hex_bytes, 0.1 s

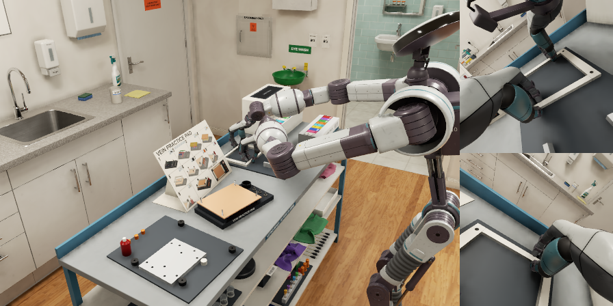R 17 995 2123, 0 100 0, -85 0 52, 9, tips 22 42 153, 30 71 155, 5 72 154. L 83 995 1943, 0 100 -1, 86 -1 -52, 9, tips 21 -44 153, 33 -73 154, 9 -74 154. Base. Camera 1023, -1 44 90, 100 3 0

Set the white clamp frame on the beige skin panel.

80A7F578F80080180FFFF8008008008008008008008008007F680C792800800800FFF800800800800800800800800800800800800
